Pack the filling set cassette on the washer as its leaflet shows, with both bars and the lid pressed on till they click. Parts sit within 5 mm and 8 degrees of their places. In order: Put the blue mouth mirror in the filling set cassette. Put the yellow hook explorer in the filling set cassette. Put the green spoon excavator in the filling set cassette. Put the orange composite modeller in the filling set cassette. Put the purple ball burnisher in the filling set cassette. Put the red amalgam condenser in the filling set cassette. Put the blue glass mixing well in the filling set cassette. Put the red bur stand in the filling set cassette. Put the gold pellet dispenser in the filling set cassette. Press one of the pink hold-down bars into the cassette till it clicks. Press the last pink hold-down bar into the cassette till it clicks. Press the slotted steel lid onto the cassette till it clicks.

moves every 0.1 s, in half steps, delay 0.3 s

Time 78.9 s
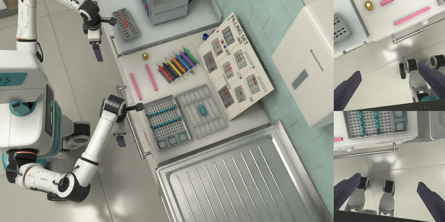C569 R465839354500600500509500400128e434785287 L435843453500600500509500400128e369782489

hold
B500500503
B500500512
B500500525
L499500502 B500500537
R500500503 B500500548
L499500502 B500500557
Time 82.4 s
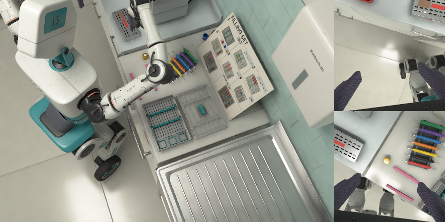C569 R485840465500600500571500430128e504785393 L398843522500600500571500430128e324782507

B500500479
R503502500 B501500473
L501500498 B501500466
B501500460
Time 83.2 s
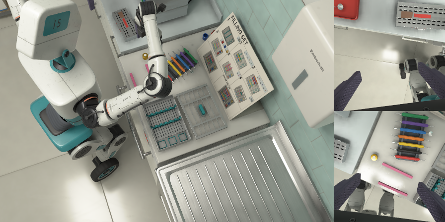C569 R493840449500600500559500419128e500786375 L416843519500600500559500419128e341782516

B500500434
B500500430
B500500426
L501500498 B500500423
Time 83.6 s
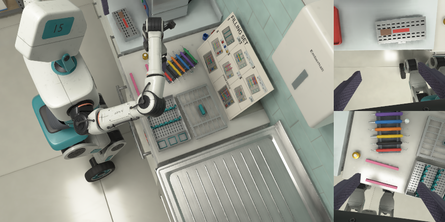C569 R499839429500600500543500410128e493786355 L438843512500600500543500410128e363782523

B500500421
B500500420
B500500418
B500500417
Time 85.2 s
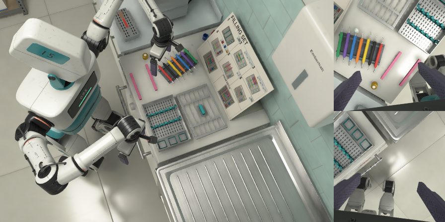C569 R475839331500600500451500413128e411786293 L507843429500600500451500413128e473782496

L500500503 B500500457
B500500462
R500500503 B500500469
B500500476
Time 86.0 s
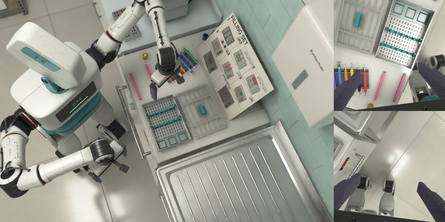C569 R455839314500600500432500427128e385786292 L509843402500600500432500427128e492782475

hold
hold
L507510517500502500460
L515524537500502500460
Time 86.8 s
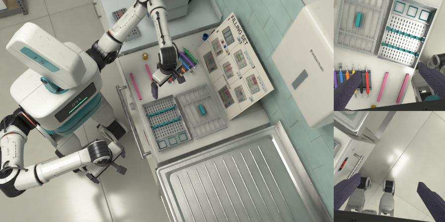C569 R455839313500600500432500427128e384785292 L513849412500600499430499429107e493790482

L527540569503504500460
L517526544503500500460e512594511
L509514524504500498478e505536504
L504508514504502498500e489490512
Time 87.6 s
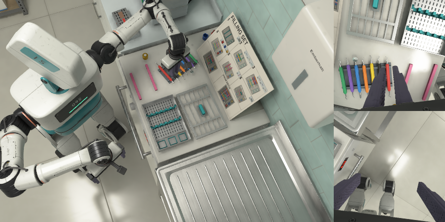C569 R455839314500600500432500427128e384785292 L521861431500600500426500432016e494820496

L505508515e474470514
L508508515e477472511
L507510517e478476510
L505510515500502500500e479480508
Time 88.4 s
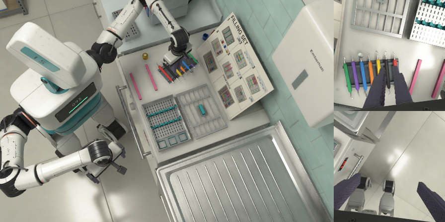C569 R455839314500600500432500427128e384786292 L523865438500600500425500433016e484809501

L536560595498506499500e452482519
L531554580501506498500
L520544550
L509530524501502498500
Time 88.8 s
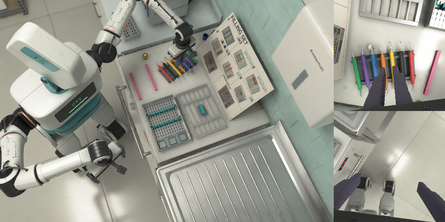C569 R455839314500600500432500427128e384785292 L530876456499600499423499436016e474805506

L503514508
hold
hold
L500510500
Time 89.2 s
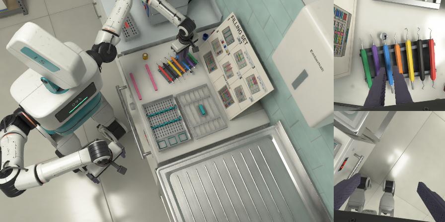C569 R455839314500600500432500427128e384785292 L532883463500600500422500438016e472805507

L499522502
L499526502
L500524500
L500522500
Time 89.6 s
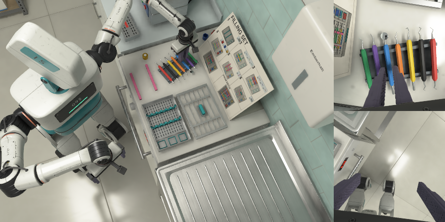C569 R455839314500600500432500427128e384785292 L532885463500600500422500438016e472805507

L501516498
L500508500
hold
hold
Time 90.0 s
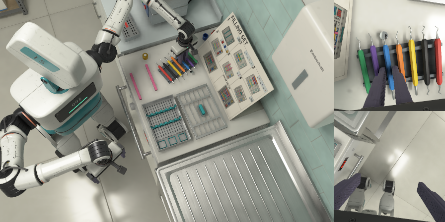C569 R455839314500600500432500427128e384785292 L533890463500600500422500438016e473806506

hold
L500500500500500500484
hold
hold
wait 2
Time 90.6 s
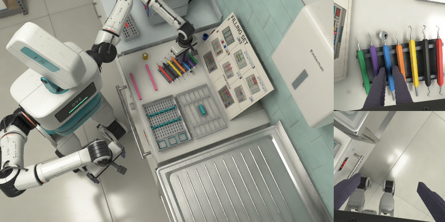C569 R455839314500600500432500427128e384785292 L532890463500600500422500438011e473806506

hold
L500490500
L500470500
L493452486502502501500
L482444460502506501500
L469456430503508503500
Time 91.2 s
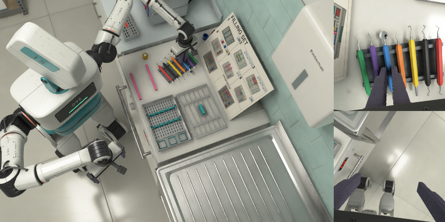C569 R455839314500600500432500427128e384785292 L532889463500600500422500438011e472805507

L457478406505510504500
L449496394505512504500
L448502390505514504500
L452502397502514504500
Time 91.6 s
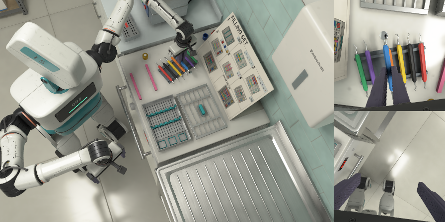C569 R455839314500600500432500427128e384785292 L528878452499600502419501441011e478807504

L456502408502512504500
L459502416502510504500e587632414
L465502421503508503500e570588405
L467500426504508501500e555532413
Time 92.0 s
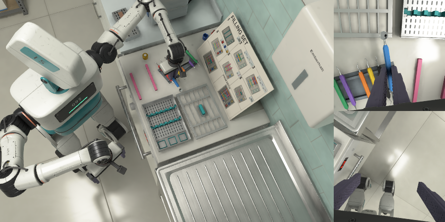C569 R455839314500600500432500427128e384785292 L516878427497600506413500451011e498827494

L467498428503510503500e545504422
L461500420503510503500e543494412
L454502404503512503500e541492392
L451502395503514503500e535484379
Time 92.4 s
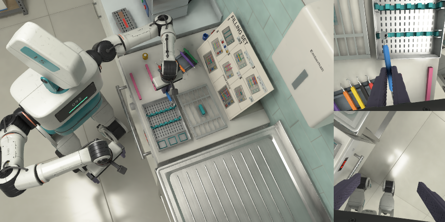C569 R455839314500600500432500427128e384785292 L509878412497600509410501456011e511838474

L451502398503512503500e524472385
L464510423500508503500e512468423
L479520455499506502500e505478464
L490518481e501490487
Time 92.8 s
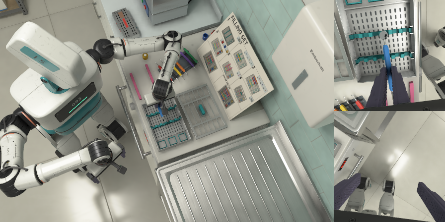C569 R455839313500600500432500427128e384785292 L498879388496599514406501465011e519835448

hold
hold
L500502500
hold
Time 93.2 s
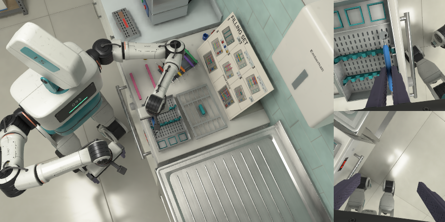C569 R455839314500600500432500427128e384785292 L495882382496599514405500468011e520831443

L500508500
L500518503e501500511
L500524503e501494511
L499522502e501494508
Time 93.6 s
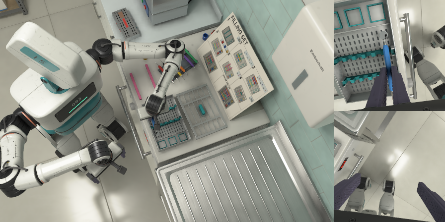C569 R455839314500600500432500427128e384785292 L495882382496599513405500468011e520832443

L497518500
L497514497
L498512499
L500510500
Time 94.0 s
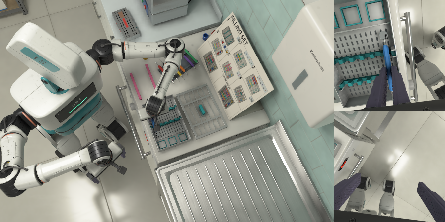C569 R455839314500600500432500427128e384786292 L495887382496599513405500468011e520831445

L500506500
L500504500
hold
hold
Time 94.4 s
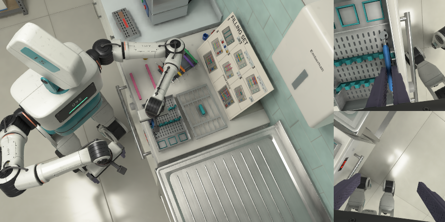C569 R455839314500600500432500427128e384786292 L494889382495599513405500468011e520832444

L500502500500500500510
L500502500500500500504
hold
hold
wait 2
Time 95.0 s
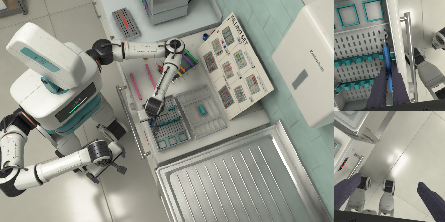C569 R455839314500600500432500427128e384786292 L495889382496599513405500467021e520832445

L502498501
L503488503
L506476502
L504470501
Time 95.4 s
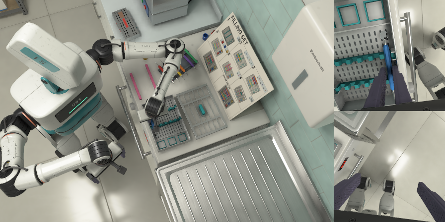C569 R455839314500600500432500427128e384786292 L494889382495599513405500468015e520832445

L501472498e500478500
L500484500e500482500
hold
hold
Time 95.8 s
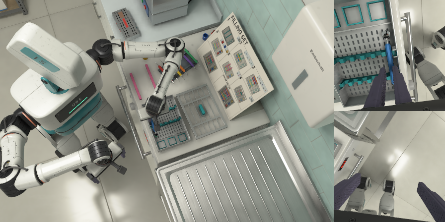C569 R455839314500600500432500427128e384785292 L495884382496599513405500468015e520829445

hold
R500498500 L500498500
R500490500e500490500 L500490500e499488502
R500474500e500476500 L500476500e499474502
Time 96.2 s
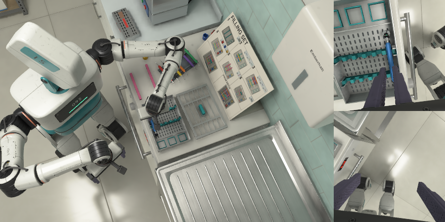C569 R455839314500600500432500427128e384785292 L495883382496599513405500468015e520828445

R500460500e500462500 L500462500e500462500
R500452500e502456501 L500450500e500456500
R500448500e500454503 L500446500e500454500
R499454502e500456503 L500454500e500456500
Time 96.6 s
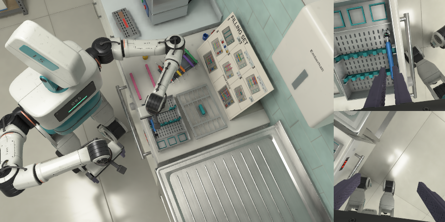C569 R455834313500600500432500427128e384781292 L495878383496599513405500468015e520823445

R500460500e500460500 L500460500e500460500
R500460500e500460500 L500460500e500460500
R500460500e500460500 L500460500e500460500
R500462500e500462500 L498462499e500462500
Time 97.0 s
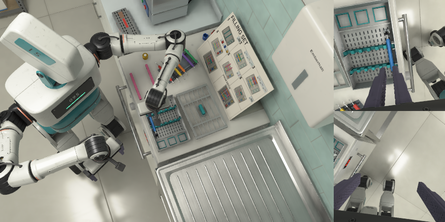C569 R455823314500600500432500427128e384771293 L495867383496599513405500468015e520813445

R500464500e500462500 L498464499e500464500
R500466500e500464497 L500468500e500464503
R500476500e498468496 L500476500e500468503
Re500482497
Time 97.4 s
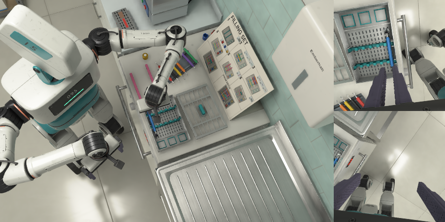C569 R455814314500600500432500427128e384762293 L495858382496599513405500468015e520805444

hold
hold
hold
hold
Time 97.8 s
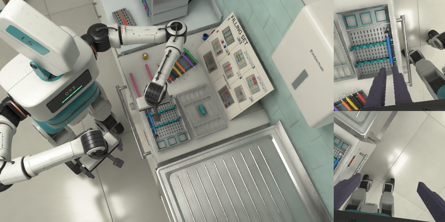C569 R455812314500600500432500427128e384758292 L495856382496599513405500468015e520800445

L507504517499498502500
L514512536497494500500
L524522561496492499500
L533528580496490499500
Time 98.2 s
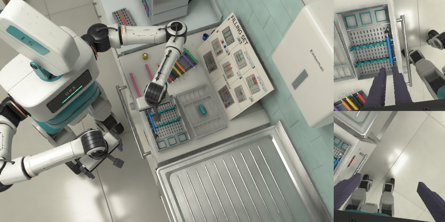C569 R455812313500600500432500427128e384758292 L496856385495599513406499466015e520801447

L540530594496486499500
L540532599497486497500
L539534601497486497500
L540534599495486496500
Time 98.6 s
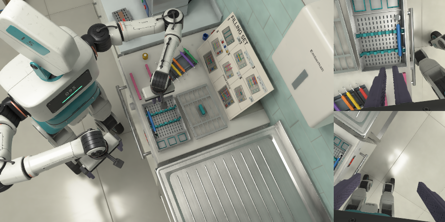C569 R455812314500600500432500427128e384758292 L502862400495599509409499460015e514803469

L540534599495486496500
L540534599495486496500
L540534599497486497500e418486575
L540534599497486497500e422488562
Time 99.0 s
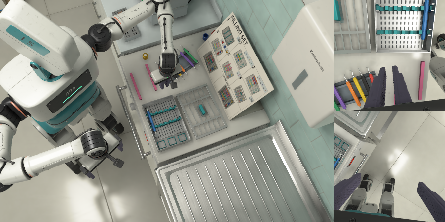C569 R455812314500600500432500427128e384758292 L512870425497600504414499449015e498802493

L540534594495486496500e429490547
L535534584495488496500
L524532558498492499500
L512528532500496497500
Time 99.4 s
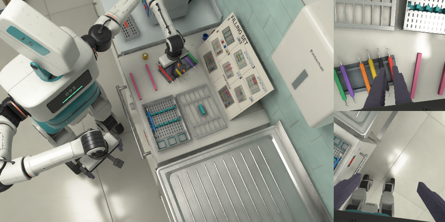C569 R455812314500600500432500427128e384758292 L520877444498600501419499441015e481799507

R501500498 L505516512501498498500
hold
hold
hold
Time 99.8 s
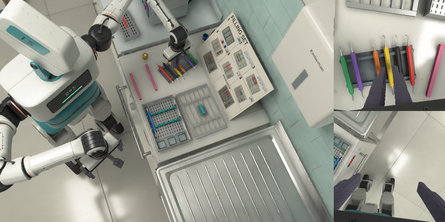C569 R455812313500600500432500427128e384758292 L523883453499600500422499438015e476798509

L500512497498500499500
L500522497
L498526499
L500526500501500498500
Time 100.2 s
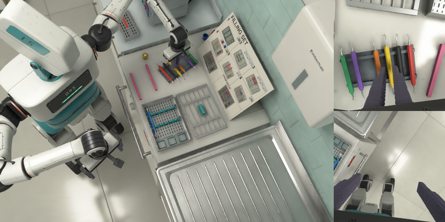C569 R455812314500600500432500427128e384758292 L523884453500600500422500438015e477798509

L501520498
L500514500
L500508500
hold
